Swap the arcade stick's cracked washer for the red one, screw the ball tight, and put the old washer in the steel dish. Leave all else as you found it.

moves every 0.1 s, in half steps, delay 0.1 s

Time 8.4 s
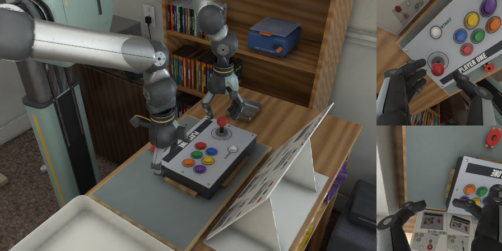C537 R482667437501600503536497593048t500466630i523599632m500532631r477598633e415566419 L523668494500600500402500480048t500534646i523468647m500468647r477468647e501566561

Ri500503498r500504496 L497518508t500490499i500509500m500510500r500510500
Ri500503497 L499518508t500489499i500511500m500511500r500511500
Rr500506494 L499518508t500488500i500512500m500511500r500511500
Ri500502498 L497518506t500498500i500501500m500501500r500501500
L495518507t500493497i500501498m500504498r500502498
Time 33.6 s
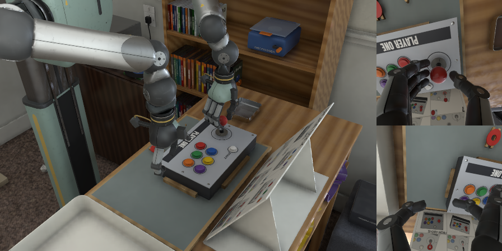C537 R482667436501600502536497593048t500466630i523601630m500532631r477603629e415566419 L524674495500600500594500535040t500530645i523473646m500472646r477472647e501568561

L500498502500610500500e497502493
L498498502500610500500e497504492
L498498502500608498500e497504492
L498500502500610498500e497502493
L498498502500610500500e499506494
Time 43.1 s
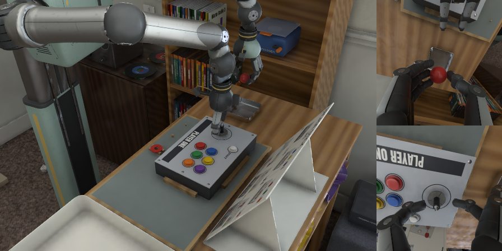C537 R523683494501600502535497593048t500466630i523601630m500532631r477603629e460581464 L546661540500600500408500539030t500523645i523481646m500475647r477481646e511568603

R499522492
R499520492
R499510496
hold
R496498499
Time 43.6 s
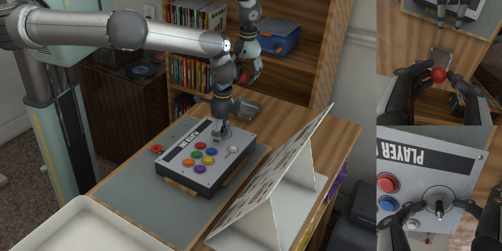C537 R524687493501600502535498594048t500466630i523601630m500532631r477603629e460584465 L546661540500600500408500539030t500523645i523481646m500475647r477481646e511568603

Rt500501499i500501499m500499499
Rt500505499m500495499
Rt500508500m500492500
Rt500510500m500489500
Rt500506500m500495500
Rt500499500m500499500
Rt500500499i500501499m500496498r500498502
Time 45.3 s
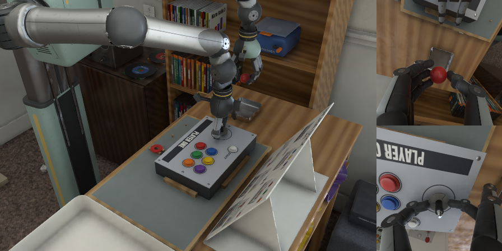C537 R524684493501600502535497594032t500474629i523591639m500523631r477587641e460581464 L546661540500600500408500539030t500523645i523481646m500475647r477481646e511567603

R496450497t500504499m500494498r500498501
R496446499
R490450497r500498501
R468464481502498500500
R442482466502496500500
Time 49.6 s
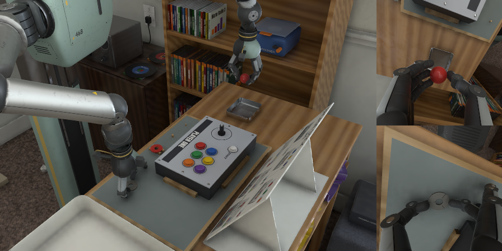C537 R451701449502599511519489598038t500471629i523592638m500527631r477583643e396591409 L546661540500600500408500539030t500523645i523481646m500475647r477481646e511568603

R498482502i500507495m500507500r500513492
R499468504r500513491
R502454512i500505496r500512491
R508448527498502500500r500508493
R523464554498508500500i500504497r500506495
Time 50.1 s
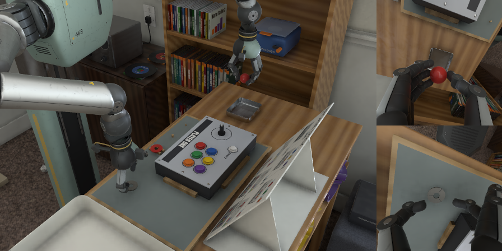C537 R453691453503599510520490597049t500466630i523599633m500533631r477600631e396587409 L546660540500600500408500539030t500523645i523481646m500475647r477481646e511568603

R533484577496510501500i500504496e586490522
R536496588495510503500e604490533
R538498588496510501500i500504496
R536498588496510501500i500504496
R534498586496510501500i500504496
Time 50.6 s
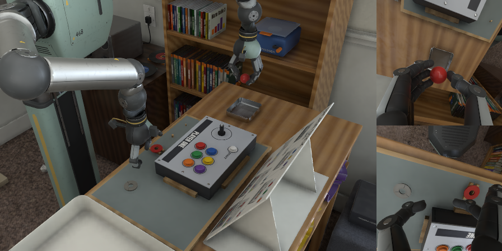C537 R463690476501600505530495595049t500466630i523599632m500533631r477602629e421586418 L546661540500600500408500539030t500523645i523481646m500475647r477481646e511568603

R531502581496510501500
R527504568496508501500
R518510545498506500500
R509516523
R501512508i500504496
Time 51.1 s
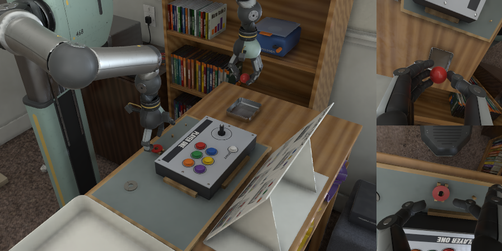C537 R469693489501600502535498593049t500466630i523599633m500533631r477602629e437589430 L546661540500600500408500539030t500523645i523481646m500475647r477481646e511568603

hold
R496500499500500500500
Ri500504496e503496505
hold
hold
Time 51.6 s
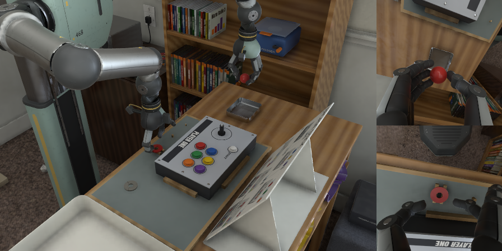C537 R469694489501600502535498593049t500466630i523598633m500533631r477602629e438589430 L546661540500600500408500539030t500523645i523481646m500475647r477481646e511568603

Ri500504496
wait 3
Ri500504496
R498498500
hold
hold
R498508502i500504496
R498516502
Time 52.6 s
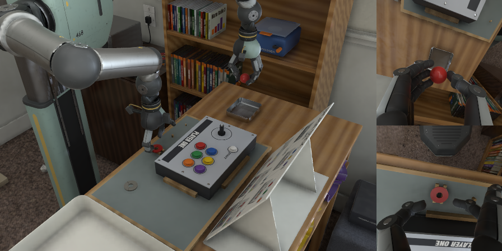C537 R469694489501600502535497593049t500466630i523598633m500533631r477602629e438590430 L546661540500600500408500539030t500523645i523481646m500475647r477481646e511568603

R496522501
R495522503
R495520503
R498516502i500504496
hold
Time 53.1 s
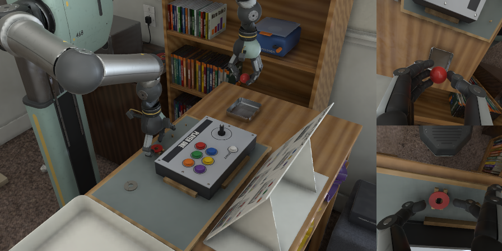C537 R468700490501600502535498594049t500466630i523597634m500533631r477602629e439594431 L546661540500600500408500539030t500523645i523481646m500475647r477481646e511568603

R498502500
Rt500501499i500505495m500498499
Rt500505499m500495499
Rt500508499m500491499
R498498502t500510500m500489500
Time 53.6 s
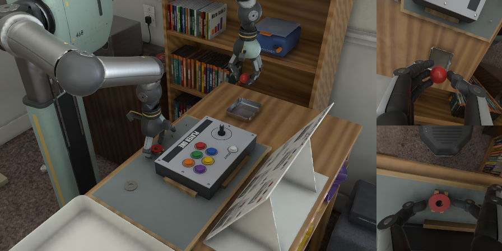C537 R468701490501600502535498594041t500470629i523597634m500528630r477602629e439594431 L546661540500600500408500539030t500523645i523481646m500475647r477481646e511568603

Rt500506500m500495500
Rt500499500m500500501
Rt500501499i500504496m500497499r500499501
Rt500502498i500501499m500494497r500495504
Ri500498502r500494505
Rt500504499i500497503r500494505
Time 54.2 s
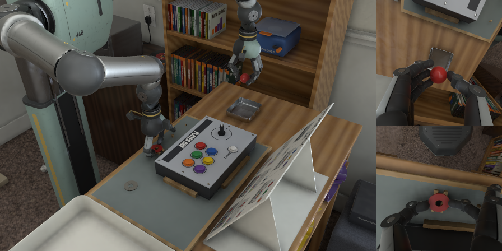C537 R468700490501600502535497593033t500473628i523595636m500524630r477598633e439594431 L546661540500600500408500539030t500523645i523481646m500475647r477481646e511568603

Ri500497502r500494505
Rt500503499i500497502r500493505
Rr500493505
R498498500
R496492497
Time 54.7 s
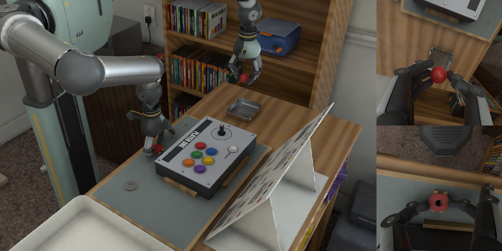C537 R468700490501600503535497594033t500473629i523589640m500524630r477594636e439594431 L546661540500600500408500539030t500523645i523481646m500475647r477481646e511568603

R496480497i500502498r500493504
R498464500
R498450502r500494503
R498430502r500494503e494450497
R500414500
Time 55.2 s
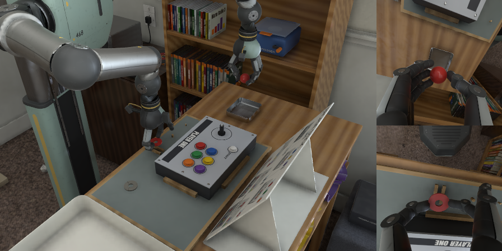C537 R468689490501600502535497593033t500473629i523586642m500524630r477585641e437586430 L546661540500600500408500539030t500523645i523481646m500475647r477481646e511568603

R516410500
R532418503e502428516
R558440504e518436533
R580464505e531466541
R590486507
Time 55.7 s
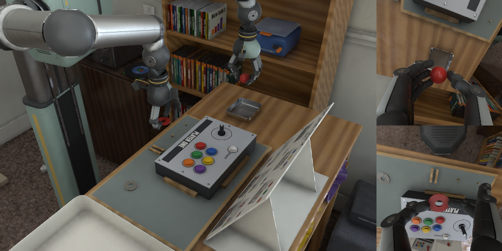C537 R481671490501600502536497593032t500473628i523586642m500524630r477582643e439571435 L546661540500600500408500539030t500523645i523481646m500475647r477481646e511568603

R594496507
R592500507
R592502505
R592502505
R592502507
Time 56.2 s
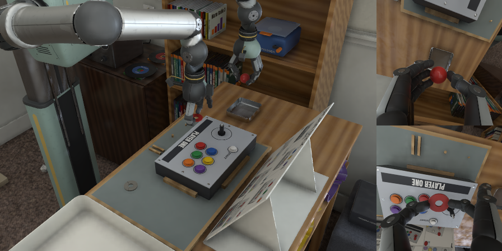C537 R510671492500600502536498593032t500473628i523586642m500524630r477582643e451573450 L546661540500600500408500539030t500523645i523481646m500475647r477481646e511568603

R584506506e542512573
R570510504
R544518502500500498500
R516528500
R500530498
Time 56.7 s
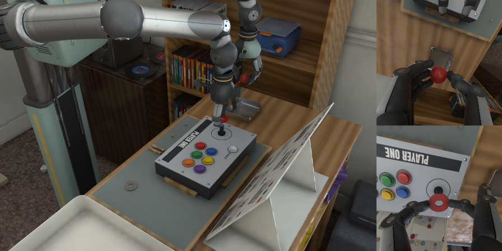C537 R524676493500600502536498593032t500473628i523586642m500524630r477582643e459578463 L546661540500600500408500539030t500523645i523481646m500475647r477481646e511568603

R496522497
R496514499
hold
hold
hold
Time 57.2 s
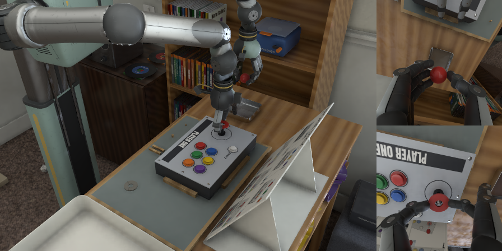C537 R524679493501600502536497593032t500473628i523586642m500524630r477582643e459580463 L546661540500600500408500539030t500523645i523481646m500475647r477481646e511568603

hold
hold
hold
R496498497
hold
hold
hold
hold
hold
R496498499
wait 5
R494498501
R492498503
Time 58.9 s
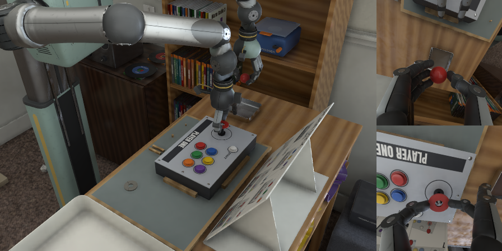C537 R524679493501600502536497593032t500473628i523586642m500524630r477582643e459580463 L546661540500600500408500539030t500523645i523481646m500475647r477481646e511568603

R492498503
hold
R498502498
R500504498
hold
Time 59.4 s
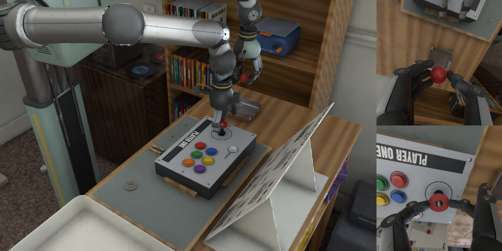C537 R523679493501600502536497593032t500473628i523586642m500524630r477582643e459580463 L546661540500600500408500539030t500523645i523481646m500475647r477481646e511568603

R498502500
R496502499
R494502499
hold
R496500499
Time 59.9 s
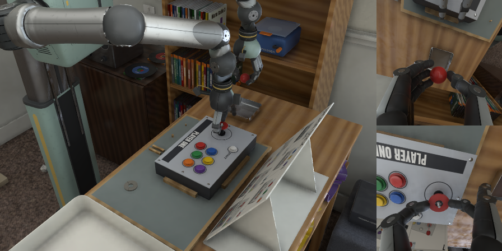C537 R523680493501600502536497593032t500473628i523586642m500524630r477582643e459581463 L546661540500600500408500539030t500523645i523481646m500475647r477481646e511568603

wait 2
R496506499
R496514499
R496520499
R498520500
R498518500
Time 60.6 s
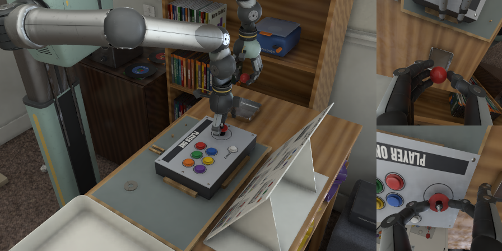C537 R523684493501600502536497593032t500473628i523586642m500524630r477582643e460583463 L546661540500600500408500539030t500523645i523481646m500475647r477481646e511568603

R496514497
R496508499
hold
R496498499
hold
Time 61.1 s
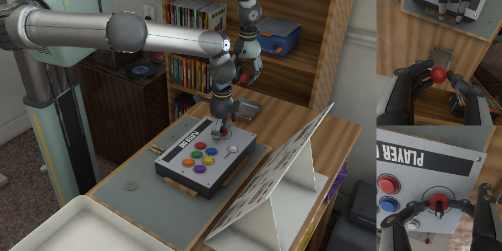C537 R523687493501600502535497593032t500473628i523586642m500524630r477582643e460585464 L546661540500600500408500539030t500523645i523481646m500475647r477481646e511568603

Ri500504497m500496499
Rt500501500i500502499m500499500
R498500500t500499500i500501500m500501500
hold
R496498499t500498500m500501500
R496496499t500498500i500499500m500502500
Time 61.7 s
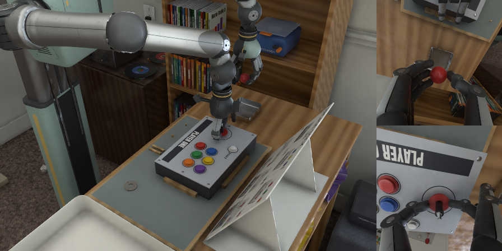C537 R523687493501600502536497593034t500473629i523586642m500524630r477582643e460585464 L546661540500600500408500539030t500523645i523481646m500475647r477481646e511568603

R496494499t500496500i500504498m500504500r500505498
Rt500494501i500510493m500507501r500511494
R496494499i500512491m500506501r500513492
R496482497i500510492r500513491
R496466497i500508493r500510492
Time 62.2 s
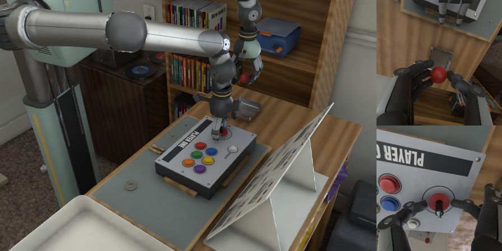C537 R523685493501600502535497593046t500467629i523596634m500531631r477596635e460584463 L546661540500600500408500539030t500523645i523481646m500475647r477481646e511568603

R496448499i500506495m500501500
R492434497r500503497e494458499 L494498497
R474438486500498500500r500502498 L488498484
R452454471500496500500 L480500469
R430480456500496500500 L469502447
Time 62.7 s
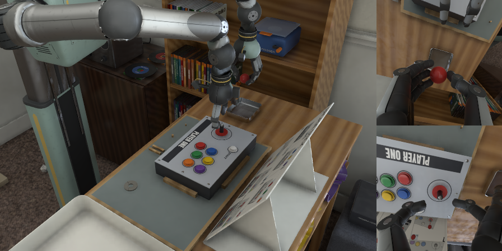C537 R520671492501600502535497594048t500466629i523602629m500532631r477598633e455573456 L545661538500600499408500539030t500523645i523481646m500475647r477481646e511568600

R417500448500494500500 L460502428
R413512445500494500500r500505495 L453502417
R413514447500494500500e445498432 L450504414e491506424
R412512449500494502500e442496437 L452502414e485504419
R410512449500494502500e438500439 L452502414e482508417
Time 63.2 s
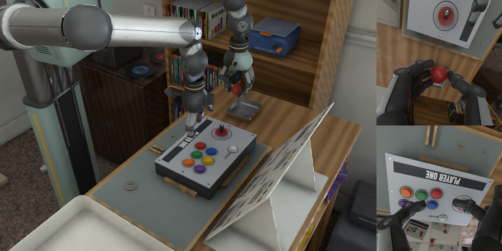C537 R495673476501600502529497596048t500466629i523602629m500532631r477598633e439572435 L533662515500600500408500539030t500523645i523481646m500475647r477481646e510569583

R413512447500494500500e436504440 L450504414e477510418
R414512449500494500500e433504446 L453508421
R414512449500494502500 L464518438
R414512449500494502500 L475530460
R414512449 L488534482
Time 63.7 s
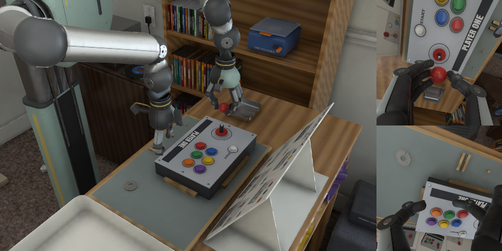C537 R471677461501600503523497597048t500466629i523602629m500532631r477598633e419573419 L523667496500600500408500539030t500523645i523481646m500475647r477481646e505573565

R416512452498494500500 L496528497
R423510457498494500500 L499514504
R436508465500496502500e438506479
R451506473500498502500
R468504483498498500500 L499500504
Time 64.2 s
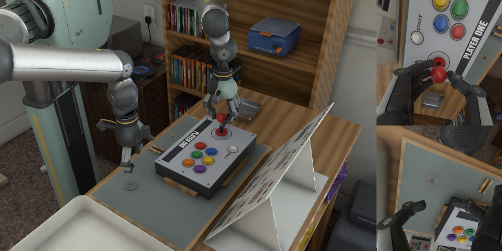C537 R453680450501600503519497598048t500466629i523602629m500532631r477598633e399576411 L522671495500600500408500539030t500523645i523481646m500475647r477481646e505576564

R485500494
hold
R500498502
hold
hold
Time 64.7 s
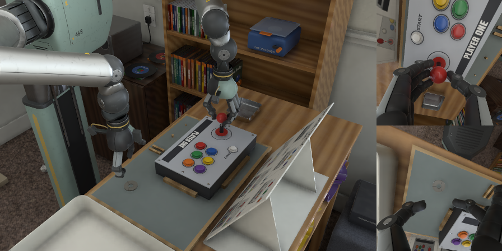C537 R451680449501600502519498598048t500466629i523602629m500532631r477598633e396576410 L523671495500600500408500539030t500523645i523481646m500475647r477481646e505576564

hold
R499498504
R501498506 L499498506
hold
hold
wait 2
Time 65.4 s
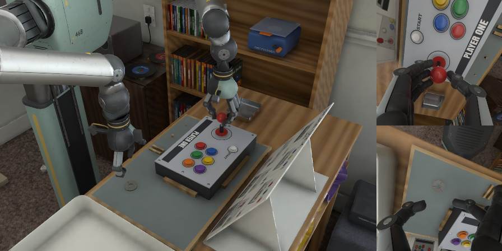C537 R451680450501600502519498598048t500466629i523602629m500532631r477598633e397576410 L523671495500600500408500539030t500523645i523481646m500475647r477481646e505576564

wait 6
L500498502
L502500502
L500504502
L500506502
L499504504
L497504504
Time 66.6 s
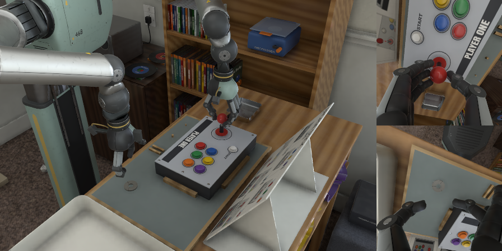C537 R451680449501600502519498598048t500466629i523602629m500532631r477598633e397576410 L523672495500600500408500539030t500523645i523481646m500475647r477481646e505577564

L497504504
hold
hold
hold
L497502504
L497504504
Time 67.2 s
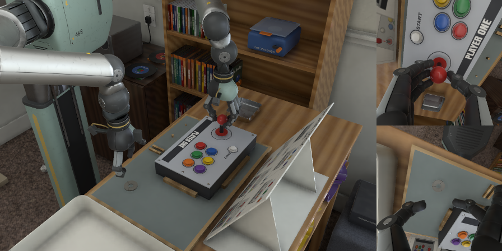C537 R451680450501600502519498598048t500466629i523602629m500532631r477598633e397576410 L523673495500600500408500539030t500523645i523481646m500475647r477481646e505577564

L500504502
L500504502500506500500
L499502504500546500500
L499500504500588500500e491480491
L499500504500608498500t500495499r500501500
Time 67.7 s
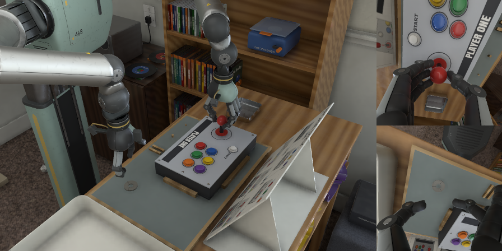C537 R451680450501600502519498598048t500466629i523602629m500532631r477598633e397576410 L523674495500600500426500567030t500523645i523481646m500476647r477481646e504576563

L499500504500610498500t500494499i500501500m500507499
L499500504500610500500t500493498i500501499m500508498r500502500e486470488
L499500504500612500500t500492498i500502499
L499498504500610500500t500493498
L500498502500610500500e495500491
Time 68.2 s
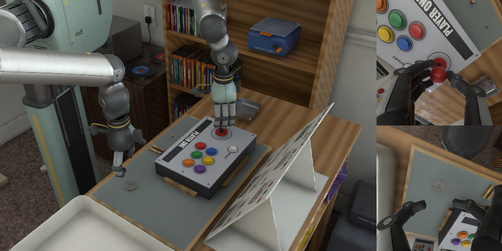C537 R451680450501600502519498598048t500466629i523602629m500532631r477598633e397576410 L523674496500600500510500599029t500522645i523482646m500475647r477483646e501567561

L500500502500610498500t500494499m500508498e501510494
L500500502500610498500t500495499e499506494
L497498504500610500500i500499500m500507498e497504492
L498498502502612500500r500499500e497506493
L500500502500610498500t500495499e497504492
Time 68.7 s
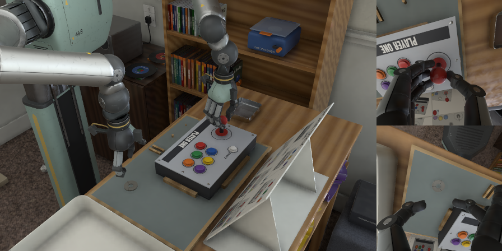C537 R451680450501600502519498598048t500466629i523602629m500532631r477598633e397576410 L524674495500600500591500541030t500523645i523482645m500475647r477483646e501568560

L497500504500608498500t500496499e497500493
L497498504500610500500e499506494
L497498504502612500500e499508494
L497500504500608498500t500494498e501508496
L497500504500610498500e499504496
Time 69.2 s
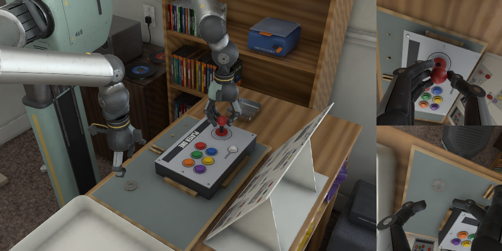C537 R451680449501600502519498598048t500466629i523602629m500532631r477598633e397576410 L524674495500600500582500442030t500523645i523482645m500476646r477482646e501568560

L497498504500610500500e497502493
L497498504500610500500t500493498m500507499r500501500e499504494
L497498504500610500500i500501500e499506494
L497498504500608498500t500492498e497502493
L497498504500608498500e497500493
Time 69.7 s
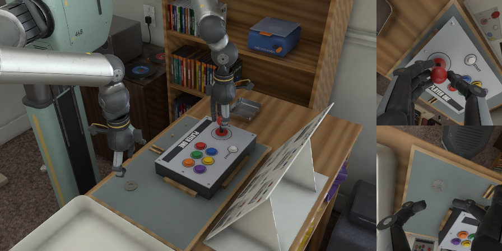C537 R451680449501600502519498598048t500466629i523602629m500532631r477598633e397576410 L523674495500600500492500400030t500523645i523482645m500476647r477483646e501568560

L497498504500612500500t500493498e499502496
L499498504500610500500t500494498e501508496
L499498506500608498500t500496499i500499500m500505499
L497498506500610498500t500499500i500499500m500502500
L497498504500602500500t500501500m500499500
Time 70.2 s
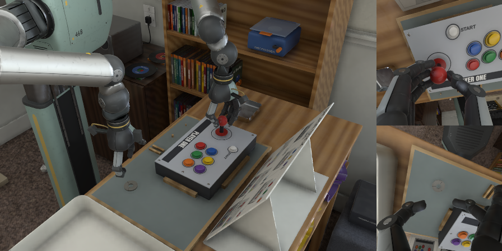C537 R451680450501600502519498598048t500466629i523602629m500532631r477598633e397576410 L523674495500600500406500467030t500523645i523482645m500475647r477483646e499565559

L499498504500562500500r500499500
L499498504500522500500t500501500i500499500m500499500r500498500
Lt500501500i500498500
L500498502t500503500i500496500m500497500r500496500
Lt500506499i500493500m500495499r500492500
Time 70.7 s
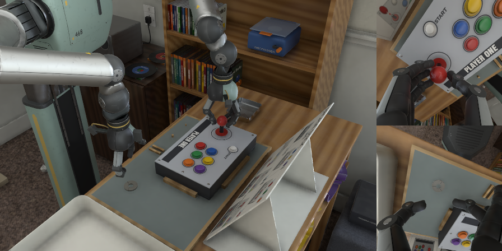C537 R451680450501600502519498598048t500466629i523602629m500532631r477598633e397576410 L523674495500600500400500495034t500525645i523480646m500473647r477481646e498563558

Lt500505500i500493501m500496500r500492501
Lt500503500m500499500r500494501
L498498502500474500500i500497501m500502500
L500498502500430500500r500498500
L500500502498400500500
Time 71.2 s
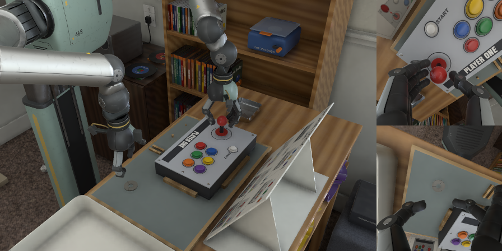C537 R451680450501600502519498598048t500466629i523602629m500532631r477598633e397576410 L523674495500600500402500480041t500529645i523473647m500471647r477473647e499565559

L499500504498392500500i500499500
L500498502500390502500
L500498502500390502500
L498500502500390500500
L499500504500390500500
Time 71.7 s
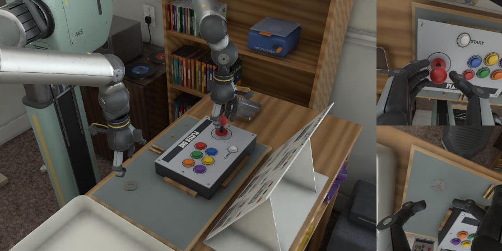C537 R451680450501600502519498598048t500466629i523602629m500532631r477598633e397576410 L523674495500600500467500406040t500529645i523472647m500472647r477472647e503573561

L499498504500390500500
L499498504500392500500
L499498504500392500500e502518498
L501498504500390500500e497502493
L499498504500390500500e497498495
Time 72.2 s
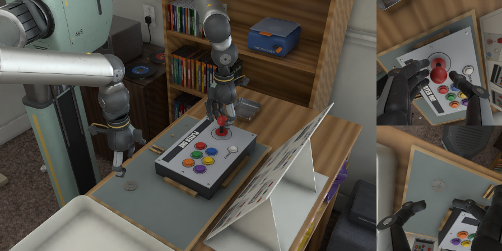C537 R451680450501600502519498598048t500466629i523602629m500532631r477598633e397576410 L524674495500600500564500423040t500529645i523472647m500472647r477472647e505578563

L497498504498392500500e499502496
L497498504498390500500e499500496
L499498506500390500500e498500498
L499498506500390502500e499504496
L497498504498390502500e500506498
